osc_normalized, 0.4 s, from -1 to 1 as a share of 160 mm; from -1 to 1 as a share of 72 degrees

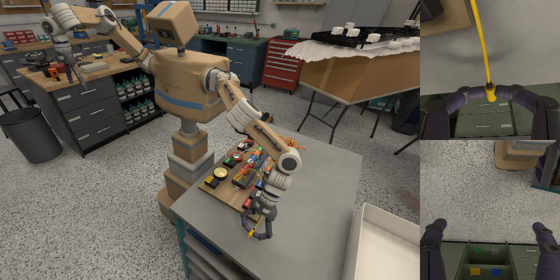R 429 -289 1225, 2 0 -100, 0 100 0, 126, tips 0 -74 146, 0 74 147. L 388 646 877, 48 -6 -88, 12 99 0, 8, tips 0 13 130, 0 -11 130. Base. Camera 744 729 1551, -64 -48 -60, -60 80 0

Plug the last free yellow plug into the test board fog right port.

[0.001, -0.004, -0.001, 0.000, 0.000, 0.000, -1.00, 0.000, 0.000, 0.000, 0.000, 0.000, 0.000, -0.071, -0.066, 0.442, 0.106, 0.201, -0.045, 1.00, 0.000, -0.023, -0.017, 0.000, 0.026, -0.023, 0.000, 0.000, 0.000]
